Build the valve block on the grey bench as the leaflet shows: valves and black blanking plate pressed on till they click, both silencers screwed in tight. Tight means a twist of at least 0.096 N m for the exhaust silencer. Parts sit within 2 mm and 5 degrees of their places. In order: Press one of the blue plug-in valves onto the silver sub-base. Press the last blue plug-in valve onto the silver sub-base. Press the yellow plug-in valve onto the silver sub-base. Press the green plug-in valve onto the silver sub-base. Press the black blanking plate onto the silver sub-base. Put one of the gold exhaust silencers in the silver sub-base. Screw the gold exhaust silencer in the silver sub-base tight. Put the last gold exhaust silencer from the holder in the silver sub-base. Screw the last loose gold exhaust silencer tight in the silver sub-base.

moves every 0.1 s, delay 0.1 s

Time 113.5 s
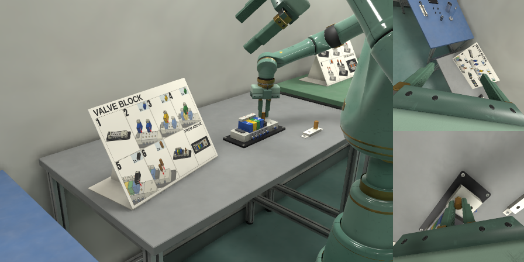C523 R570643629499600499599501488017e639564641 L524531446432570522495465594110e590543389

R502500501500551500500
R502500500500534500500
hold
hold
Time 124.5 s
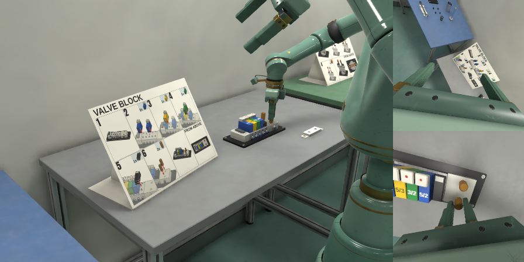C523 R577642622500600500515500599022e640557645 L524531446432570522495465594110e590543389

R500499500500445500500
R500499500500446500500
R501500499500444499500
R500500500500444500500
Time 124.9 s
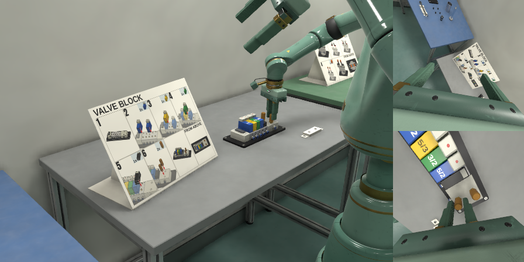C523 R578642622499600500439499579022e638554646 L524531446432570522495465594110e590543389

R500500500500445500500
R500499500500445500500
R500499499500444500500
R500499500500444500500
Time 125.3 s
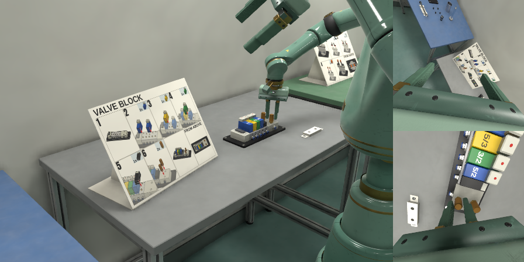C523 R578642622499600500401499511022e636551646 L524531446432570522495465594110e590543389

R500500500500445499500
R500500500500452499478
R500500500500490500500
R500499500500530500500
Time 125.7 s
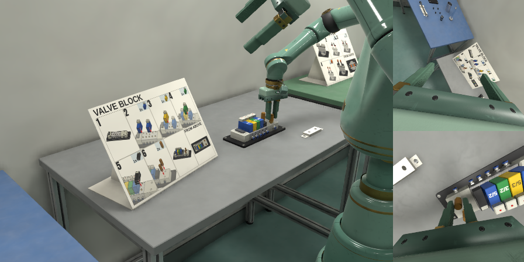C523 R578642622500600500417500444017e634549646 L524531446432570522495465594110e590543389

R500499500500551500500
R500499500500556501500
R500499500500556501500e504505500
R500499500500556500500
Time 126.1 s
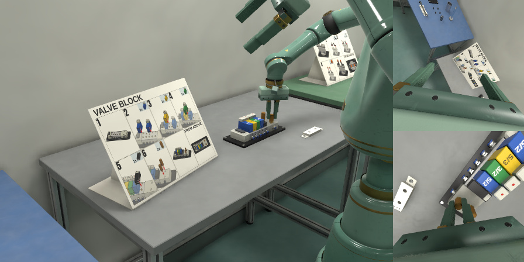C523 R578642622500600500402500522016e636551646 L524531446432570522495465594110e590543389

R500499500500556500500
R500499500500556501500
R500499500500555501500
R500499500500555500500
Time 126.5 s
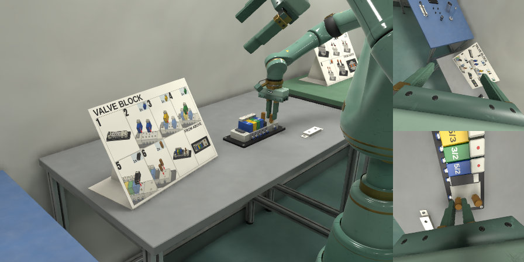C523 R578642622500600500441500581016e638555646 L524531446432570522495465594110e590543389

R500499500500555500500
R500499500500555500500
R500499500500556500500
R500499500501555500500
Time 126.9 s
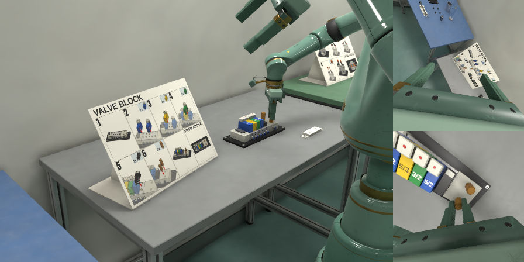C523 R578642622500600500516500599016e640558645 L524531446432570522495465594110e590543389

R500499500501555500500
R500500500500555500500
R500500500500556500500
R500500500500555500500
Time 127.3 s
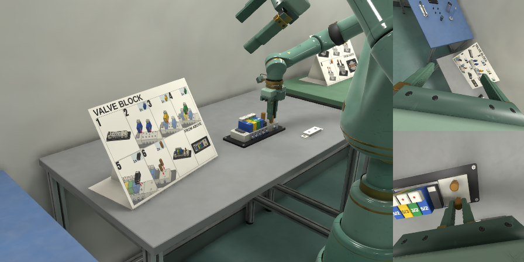C523 R578642622500600500588500548016e642562643 L524531446432570522495465594110e590543389

R500500500500556500500
R500500500500555500500
R501500500500555500500
R501500500500555500500
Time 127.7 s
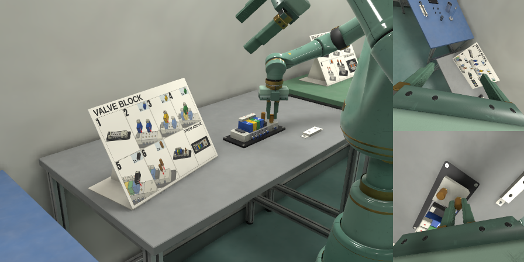C523 R577642622500600500598500479016e645567641 L524531446432570522495465594110e590543389

R501500500500555500500
R501500500500556500500
R501500500500555500500
R501500500500552500500
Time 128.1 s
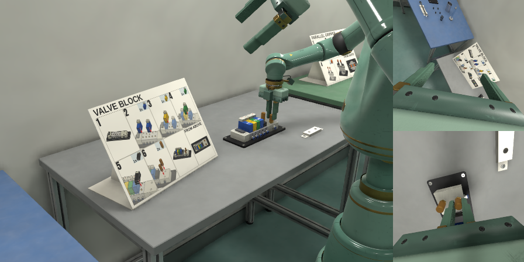C523 R577642622500600500552500415016e647572639 L524531446432570522495465594110e590543389

R501500500500533500500
hold
hold
hold
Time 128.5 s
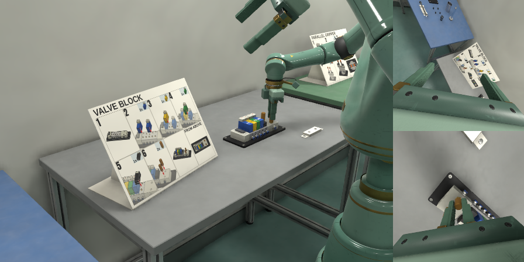C523 R577642622499600500515500401016e648573637 L524531446432570522495465594110e590543389

R501500500500477500515
R501500500500455500506
R500499500500445500500
R500499500500445500500
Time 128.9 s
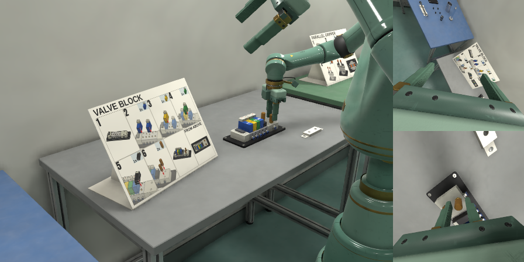C523 R578642622500600500562500421022e646570639 L524531446432570522495465594110e590543389

R500499500500444500500
R500500500500444500500
R500499500500444500500
R500499501500445500500
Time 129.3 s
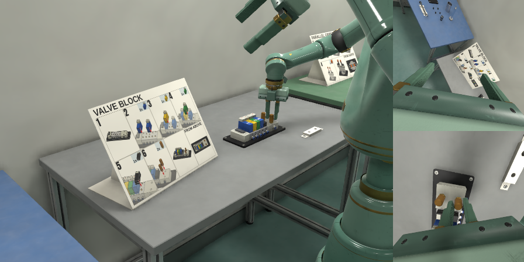C523 R578642622500600500598500481022e644565642 L524531446432570522495465594110e590543389

R500499500500445500500
R500500500500445500500
R500500500500445500500
R500499500500445500500
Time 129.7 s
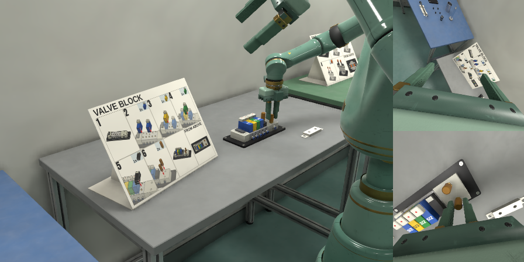C523 R578642622500600500576500565022e642561643 L524531446432570522495465594110e590543389

R500499500500444500500
R500499500500445500500
R500500500500445500500
R500500500500444500500
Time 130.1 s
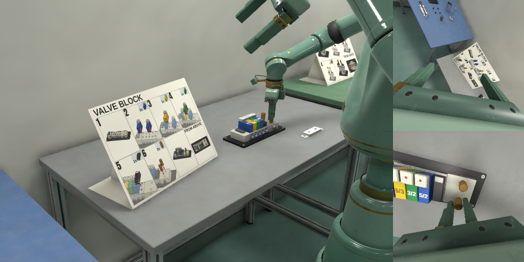C523 R578642622500600501504499600022e640558645 L524531446432570522495465594110e590543389

R500499500500445500500
R500499500500445500500
R501500499500446499500e493489502
R500500500500445500500
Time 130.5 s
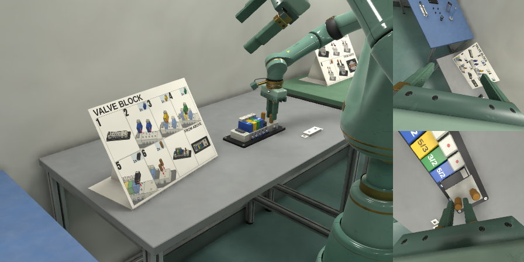C523 R578642622499600501439499579022e638554646 L524531446432570522495465594110e590543389

R500499500500444500500
R501499500500444499500
R500499499500445499500
R499500500500446500500
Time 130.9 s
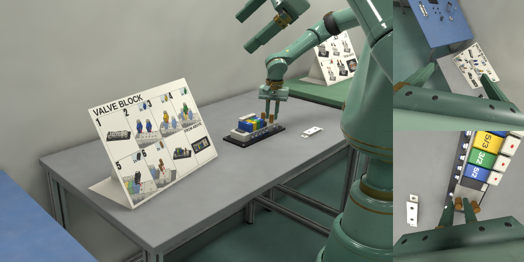C523 R578642622500600501400500500022e635550646 L524531446432570522495465594110e590543389

R500500500500445500500
R501500500500452500478
R500499500500489500500
R500500500500531500500
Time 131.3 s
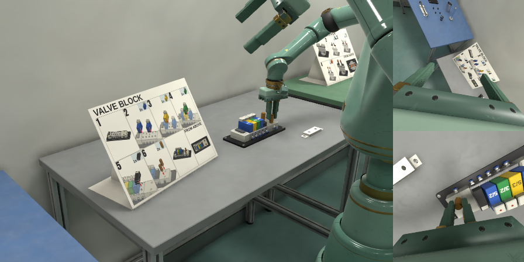C523 R578642622499600500417499444016e634548646 L524531446432570522495465594110e590543389

R500500500499551500500
R500500500499556500500
R500500500500555500500
R500500500500555500500
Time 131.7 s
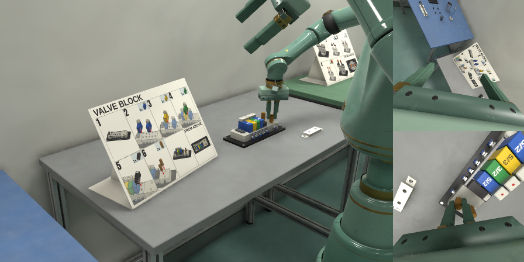C523 R578642622500600500401500512016e636552646 L524531446432570522495465594110e590543389

R500500500500556500500
R500500500500556500500
R500500500500556501500
R500500500500555501500
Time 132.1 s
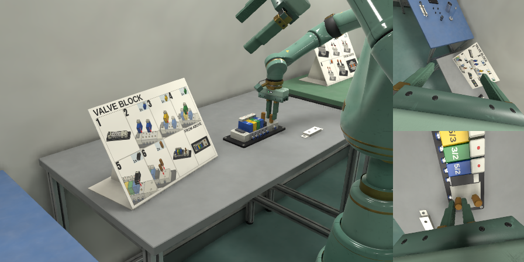C523 R578642622500600500440500580016e638555645 L524531446432570522495465594110e590543389

R500500500500555500500
R500500500500555500500
R500500500500556501500
R500500500500555500500
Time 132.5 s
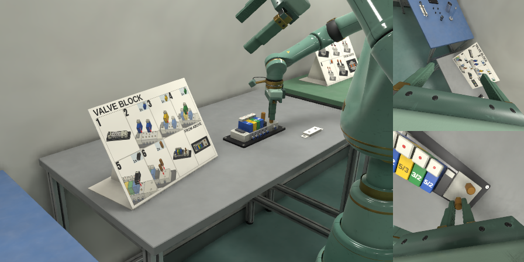C523 R578642622500600500517500599016e641559644 L524531446432570522495465594110e590543389

R500500500500555500500
R500500500500555501500
R500500500500555500500e504506498
R500500500500555500500
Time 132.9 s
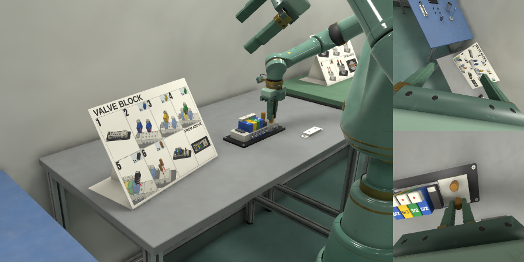C523 R578642622500600500588500547016e642562643 L524531446432570522495465594110e590543389

R500500500500555500500
R501500500500556500500
R501500500500555500500
R501500500500555500500
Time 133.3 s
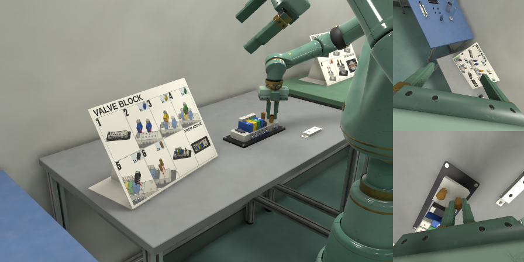C523 R578642622500600500595500469016e644566641 L524531446432570522495465594110e590543389

R501500500500555500500
R501500500500555500500
R501500500500556500500
R501500500500552500500
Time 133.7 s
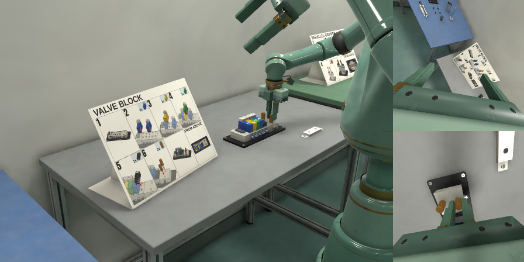C523 R577642622500600500552500415016e647571639 L524531446432570522495465594110e590543389

R501500500500533500500
hold
hold
hold
